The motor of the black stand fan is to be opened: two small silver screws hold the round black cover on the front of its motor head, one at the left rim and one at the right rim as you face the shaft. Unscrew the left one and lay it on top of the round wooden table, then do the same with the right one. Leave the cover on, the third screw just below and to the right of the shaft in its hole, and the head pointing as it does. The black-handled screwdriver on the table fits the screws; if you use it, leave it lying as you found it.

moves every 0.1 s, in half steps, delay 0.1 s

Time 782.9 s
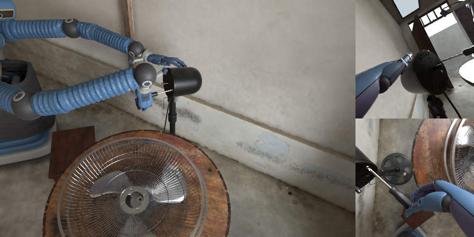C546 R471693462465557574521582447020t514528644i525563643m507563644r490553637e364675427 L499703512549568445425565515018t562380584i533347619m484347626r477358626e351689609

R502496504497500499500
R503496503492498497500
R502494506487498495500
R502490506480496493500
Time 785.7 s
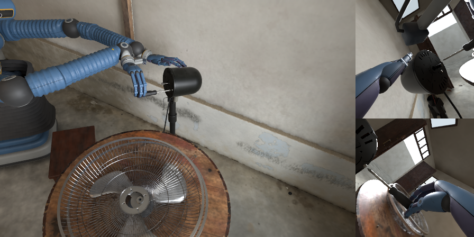C546 R469690462517576437541437434020t514528644i525563643m507563644r490553637e358659427 L499704512549568446426565515018t562380584i533347619m483347626r477358626e351689608

R505490485575510534500e504510500
R508492482590510541500e507514501
R511498478601510545500e516526507
R511504478606510543500e522544506
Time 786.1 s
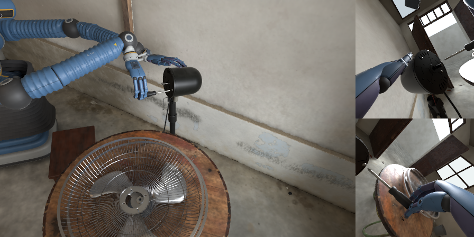C546 R469690461494598482545487411020t514528644i525563643m507563644r490552637e358661425 L499704512549568446426565515018t562380584i533347619m483347626r477358626e351689608

R508516482604510537500e523556503
R505520487591510532500e525560507
R505518496575510525500e524550512
R503510501553508519500e519540514
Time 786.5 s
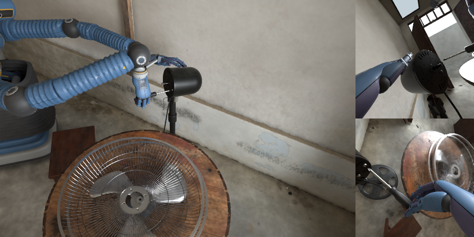C546 R469692461469579553531561427020t514528644i525563643m507563644r490552637e361670426 L499704512549568446426565515018t562380584i533347619m483347626r477358626e351689609

R501508502532506510500
R499500503515502505500
hold
hold
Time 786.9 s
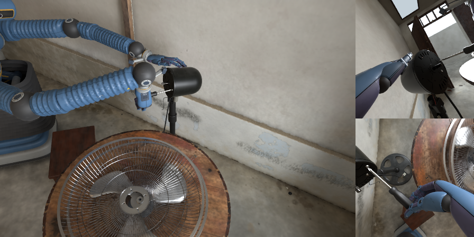C546 R470693462465558574522582446020t514528644i525563643m507563644r490552637e363676426 L499704512549568446426566516018t562380584i533347619m483347626r477358626e351689609

R499498503500500500500
hold
hold
R501498502
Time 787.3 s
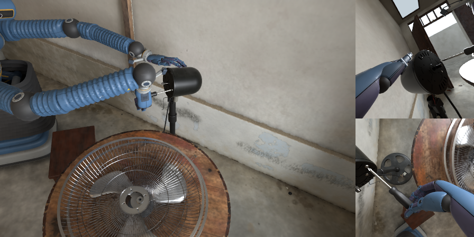C546 R470693462465557574522582447020t514528644i525563643m507563644r490552637e363676426 L499704512549568446426565515018t562380584i533347619m483347626r477358626e351689609

R503496501
R505496502
R504498505
R504498505
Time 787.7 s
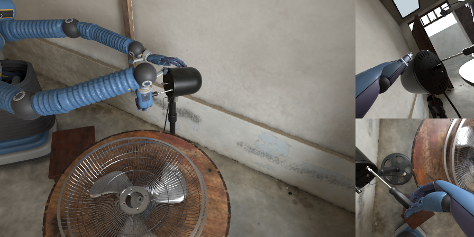C546 R471693462465558574522582447020t514528644i525563644m507563644r490552637e364675427 L498703512548568445425565515018t562380584i533347619m483347626r477358626e351689609

R502498504
R502496506492500497500
R502492504485498495500
R502488504480496493500
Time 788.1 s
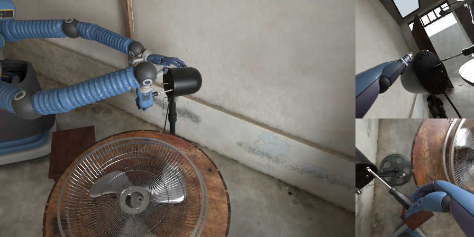C546 R471693462466561572522580444020t513528644i525563643m507563644r490553637e364675428 L498704512549568446426565515018t562380584i533347619m483347626r477358626e351689609

R502492506477496490500
R502494506471496488500
R500490506467496488500
R501488508462494486500e498474510
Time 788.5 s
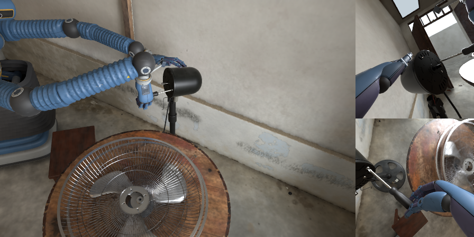C546 R471692462468575558529566431020t513528644i525563643m507563644r490552637e364672428 L498704512549568446426565515018t562380584i533347619m483347626r477358626e351689609

R501488508456494483500
R500486511451494481500
R500486515447494481500
R497486519441494479500e498474512
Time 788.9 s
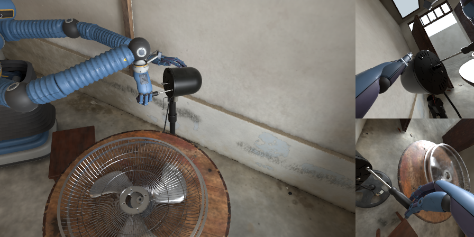C546 R472691462476592530538537415020t513528644i525563643m507563644r490553637e362666428 L498704512549568445426565515018t562380584i533347619m483347626r477358626e351689609

R497490519438494476500e496472510
R495494519439494473500e497478508
R494502518442494474500e499488507
R495504515444492473500e501488508
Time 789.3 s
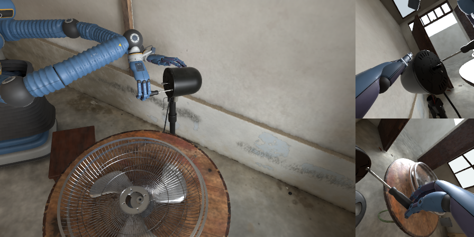C546 R471690462492599487544491410020t513528644i525563643m507563644r490553637e360660428 L498703512549568445425565515018t562380584i533347619m483347626r477358626e351689608

R495504515444492473500
R497502514447492476500
R496504512452494479500
R498504510460494482500e509496516
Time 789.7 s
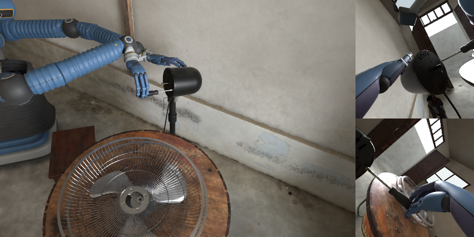C546 R471690463510586450543451424020t513528644i525563643m507563644r490553637e359657429 L498703512549568445425565515018t562380584i533347619m483347626r477358626e351689608

R498504510468496485500e506494515
R494500507479498491500
R492500501
R490498496
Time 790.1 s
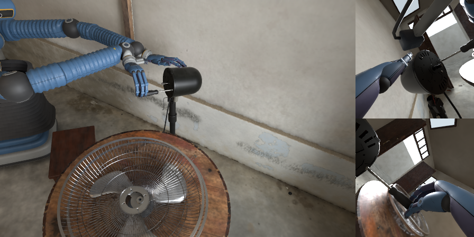C546 R471690463518573435539434436020t513528644i525563643m507563644r490553637e359655430 L499704512549568446426565515018t562380584i533347619m483347626r477358626e351689608

R487496495e500516489
R491494493513500505500
R496494491529502512500
R502490488553506524500
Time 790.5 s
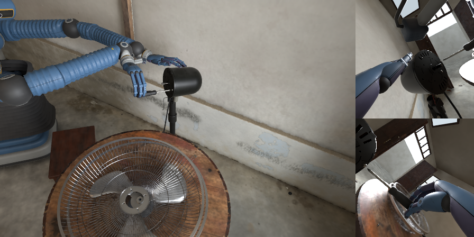C546 R469690462516578439541439432020t514528644i525563643m507563644r490553637e358657427 L499704512549568446426565515018t562380584i533347619m483347626r477358626e351689608

R505488487575510536500e508520499
R509490481594512544500e512526502
R509496481603512544500e518532506
R509506479604510542500e522542506
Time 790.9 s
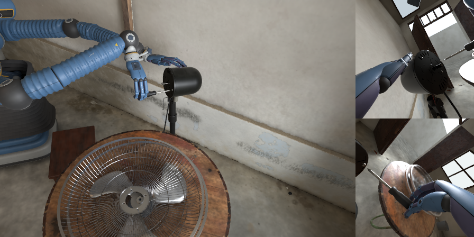C546 R469690461489599492543498410020t514528644i525563643m507563644r490552637e358661426 L498703512549568445426565515018t562380584i533347619m483347626r477358626e351689608

R508512482602510538500e523552508
R505520487593510531500e526556506
R504518494578510526500e523554510
R504510498553506517500
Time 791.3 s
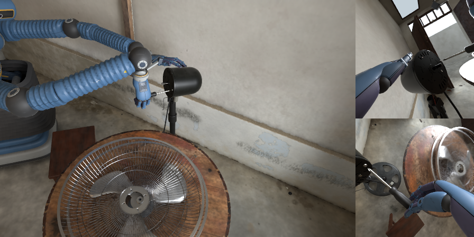C546 R469692461468574559529567431020t514528644i525563643m507563644r490552637e362670426 L499704512549568446426566516018t562380584i533347619m483347626r477358626e351689609

R503508501532504510500
R502502504515502505500 L479526487
hold
R498498501500500500500
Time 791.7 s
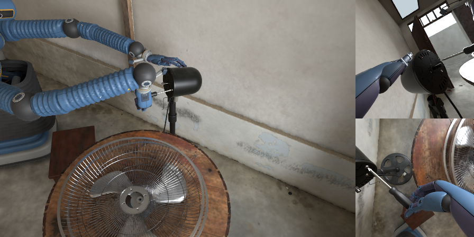C546 R470693462465558574522582447020t514528644i525563643m507563644r490552637e364676426 L499704512549568446426566516018t562380584i533347619m483347626r477358626e351689609

L479526485
hold
hold
hold
R499498503
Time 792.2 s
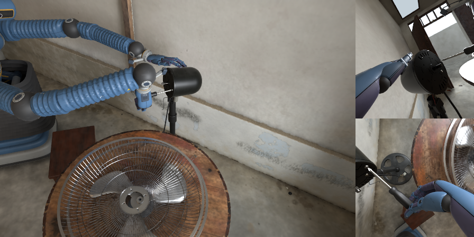C546 R470693462465558574522582447020t514528644i525563643m507563644r490552637e364676426 L499704512549568446426565515018t562380584i533347619m483347626r477358626e351689609

R502500504
R504500505
R506500504
R504498505
